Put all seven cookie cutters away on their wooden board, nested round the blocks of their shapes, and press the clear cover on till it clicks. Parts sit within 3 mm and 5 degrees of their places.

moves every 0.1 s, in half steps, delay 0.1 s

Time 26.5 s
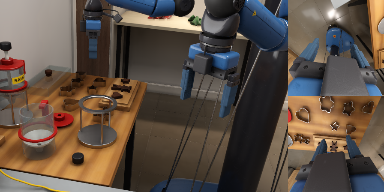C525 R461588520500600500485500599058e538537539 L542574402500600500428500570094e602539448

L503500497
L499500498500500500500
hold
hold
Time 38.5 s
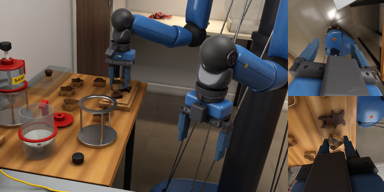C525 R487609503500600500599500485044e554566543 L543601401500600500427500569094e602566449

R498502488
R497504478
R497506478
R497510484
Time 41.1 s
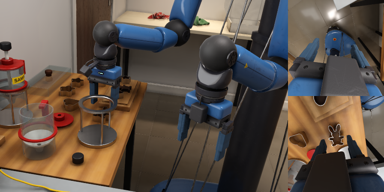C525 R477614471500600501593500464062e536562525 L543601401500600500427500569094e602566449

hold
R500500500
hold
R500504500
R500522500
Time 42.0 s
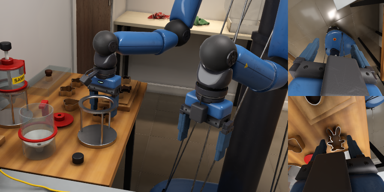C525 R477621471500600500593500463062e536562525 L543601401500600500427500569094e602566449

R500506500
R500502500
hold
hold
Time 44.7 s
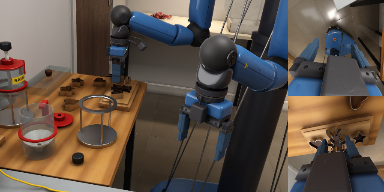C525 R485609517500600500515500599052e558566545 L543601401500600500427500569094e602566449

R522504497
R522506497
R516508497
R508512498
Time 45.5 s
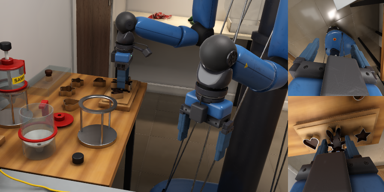C525 R490614516500600500515500599052e563566547 L543601401500600500427500569094e602566449

R502508499
hold
hold
hold
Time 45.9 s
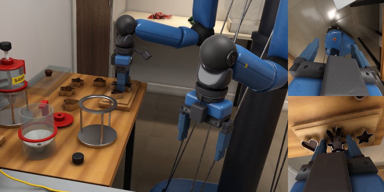C525 R490616516500600500515500599060e563566547 L543601401500600500427500569094e602566449

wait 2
R493480504500504500500
R480462509500508500505
R445468519500518500500
R413484531500530500500
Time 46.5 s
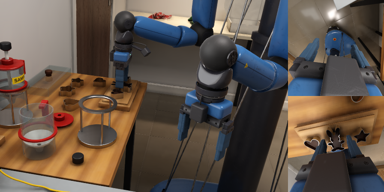C525 R488612517500600500518500598060e561566546 L543601401500600500427500569094e602566449

R398496536500534500500
R396500537500534500500
R396498537500534500500
R398500536500534500500
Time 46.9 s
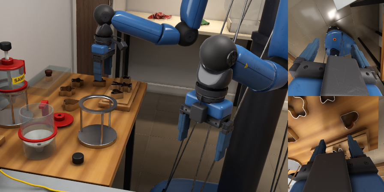C525 R467610524500600500541500591065e544566541 L543601401500600500427500569094e602566449

R404506534501532502500
R415514531501528502500
R445520519501520502500
R473522508501514502500
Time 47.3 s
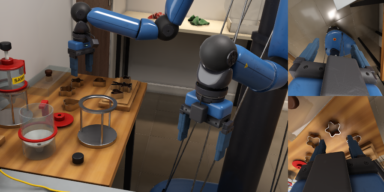C525 R446612532500600499561500579065e525561541 L543601401500600500427500569094e602566449

R490516503
hold
hold
hold
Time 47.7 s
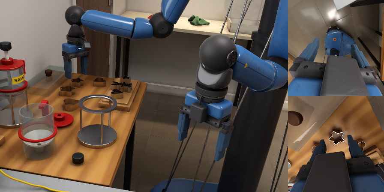C525 R442615533500600500566500575065e522560541 L543601401500600500427500569094e602566449

hold
hold
R502520499
R502540499
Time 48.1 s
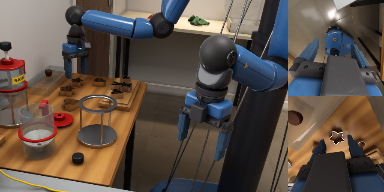C525 R442615533500600500566500575065e522560541 L543601401500600500427500569094e602566449

R502536499
R500522500500500500479
R500512500
R500506500
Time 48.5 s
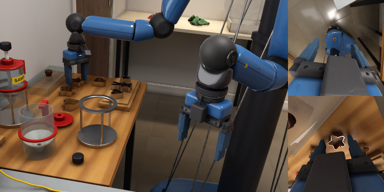C525 R443622533500600500566500575065e522560541 L543601401500600500427500569094e602566449

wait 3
R500500500500500500495
hold
hold
R502474499500498500500
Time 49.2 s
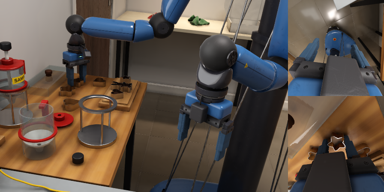C525 R443623533500600500566500575048e522560541 L543601401500600500427500569094e602566449

R509450501500494500500
R534438502500490500500
R560440504500488500500
R586460506501486497500
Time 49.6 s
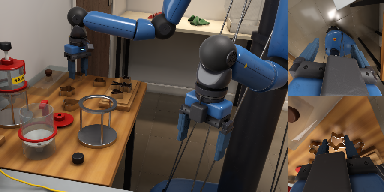C525 R446614533499600500563501578048e526561541 L543601401500600500427500569094e602566449

R601484508501484497500
R605498509500484500500
R603500507500484500500
R599500507499486498500
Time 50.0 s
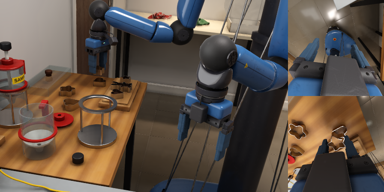C525 R466609535499600500554500584048e545566543 L543601401500600500427500569094e602566449

R588502506499488498500
R563502505499490498500
R539500503
R517500501502498499500
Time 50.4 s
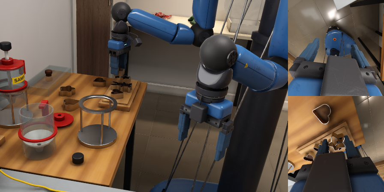C525 R485609536500600500545500589048e563566544 L543601401500600500427500569094e602566449

hold
hold
hold
R511500496
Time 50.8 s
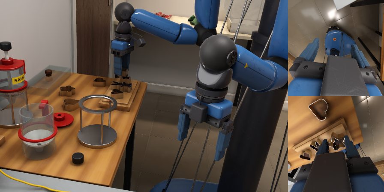C525 R487609536500600501544500590048e565566545 L543601401500600500427500569094e602566449

R522502491
R522504489
R517504493
R508504498
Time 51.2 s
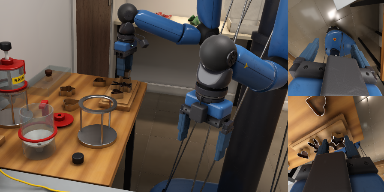C525 R490609535500600501544500590048e568565545 L543601401500600500427500569094e602566449

R504506499
R501514497
R499520498
R500524500
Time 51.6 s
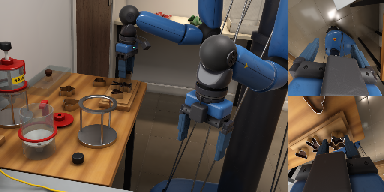C525 R491611534500600501544500590048e570565546 L543601401500600500427500569094e602566449

R503526501498500501510
R500516500498500501508
R500506500500500500500
hold
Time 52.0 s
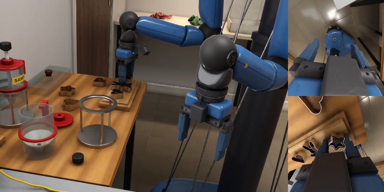C525 R492616534500600500544500590048e570565546 L543601401500600500427500569094e602566449

R500500500
hold
hold
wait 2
R498478501500502500500
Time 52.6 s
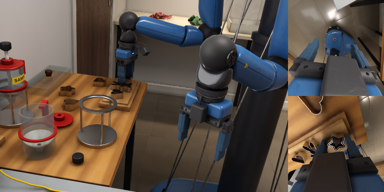C525 R491616534500600500544500590056e570565546 L543601401500600500427500569094e602566449

R492458500500508500510
R464456505500520500500
R434466510500530500500
R414482513500536500500
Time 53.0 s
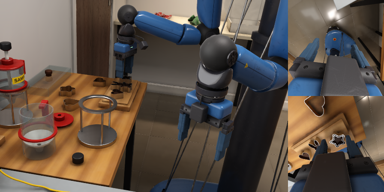C525 R488609534500600500551500586060e566566545 L543601401500600500427500569094e602566449

R409498512500536500500
R419518511500534500500
R435532508500532500500
R461534504500524500500
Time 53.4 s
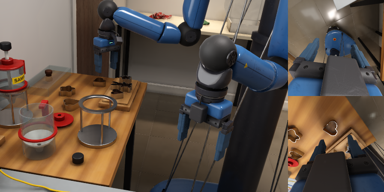C525 R469609537500600500572500569066e548566543 L543601401500600500427500569094e602566449

R485528500501514502500
R498514501501506502500
R502504499
hold
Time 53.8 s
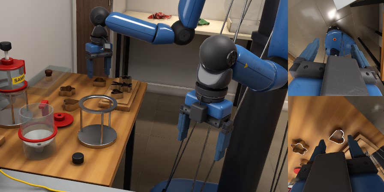C525 R464615538500600500580500560066e543566543 L543601401500600500427500569094e602566449

hold
R500520500
R502540499
R502536499
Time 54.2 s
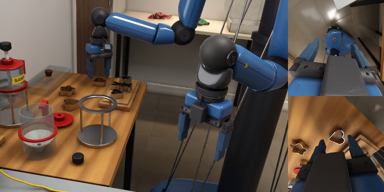C525 R464617538500600500580500560066e544566543 L543601401500600500427500569094e602566449

R500522500500500500479
R500512500
R500506500
hold
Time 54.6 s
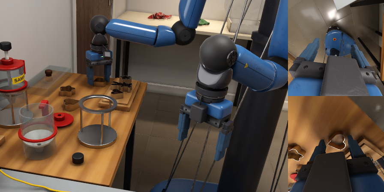C525 R464623537500600500580500560066e544566543 L543601401500600500427500569094e602566449

hold
hold
hold
R500498500500500500494
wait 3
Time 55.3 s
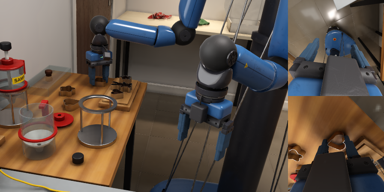C525 R464623537500600500580500560049e544566543 L543601401500600500427500569094e602566449

R500482500500488500500
R502460499500470500500
R506444492500448500500
R511438482500428500500
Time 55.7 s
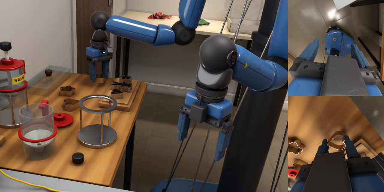C525 R464617537500600500570500572049e544566543 L543601401500600500427500569094e602566449

R517444467500420500500
R523458453499418498500
R528476443499418498500
R531490438500418500500
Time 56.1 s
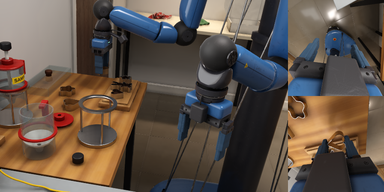C525 R469606529500600500516500599049e545566542 L543601401500600500427500569094e602566449

R530498436500420500500
R532500435500420500500
R532500435500418500500
R532500435499418498500
